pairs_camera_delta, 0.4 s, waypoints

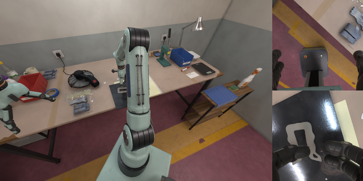R -121 -66 943, 0 69 73, 8 -73 68, 28, tips 0 -26 159, 15 24 160, -15 25 160. L -503 109 494, 0 67 74, 41 -67 61, 152, tips 0 92 177, 15 -91 178, -15 -91 178. Camera 705, 0 -67 -74

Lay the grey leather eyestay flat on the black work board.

R: position x=-2 y=+45 z=+22 rotation rx=-0.2 ry=-6.6 rz=-7.3 grip=+1 thumb thumb_x=+0 thumb_y=+0 thumb_z=-1 index index_x=+0 index_y=+0 index_z=+0 middle middle_x=+0 middle_y=+0 middle_z=+0 | L: position x=+0 y=+0 z=+0
